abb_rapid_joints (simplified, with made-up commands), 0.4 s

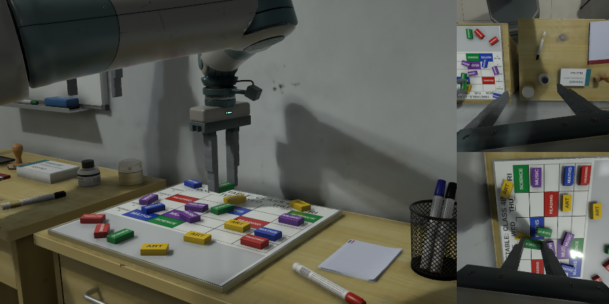R joints 101 33 -112 80 101 -75 -28, 706 -248 810, 1 0 -100, -95 31 0, 43. L joints 106 17 -94 65 103 -97 48, 723 107 993, 0 0 -100, 0 100 0, 128. Torso joints 576. Base. Camera -201 -762 1107, 86 47 -22, 48 -88 -3
T_ROB_R: MoveAbsJ [100.7,33.4,-112.3,80.2,101.5,-75.2,-28.1], v10, fine, tool0;
T_ROB_R: g_MoveTo 43.5;
T_ROB_L: MoveAbsJ [106.0,17.3,-93.8,65.3,103.4,-97.2,48.5], v10, fine, tool0;
T_ROB_L: g_MoveTo 128.0;
Set_torso [576.2];
Set_base [0.0,0.0,0.0];

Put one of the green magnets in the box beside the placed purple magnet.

T_ROB_R: MoveAbsJ [103.0,40.0,-116.5,83.3,102.2,-73.8,20.3], v150, fine, tool0;
T_ROB_R: g_MoveTo 40.6;
T_ROB_L: MoveAbsJ [106.0,17.2,-93.8,65.3,103.4,-97.2,48.4], v10, fine, tool0;
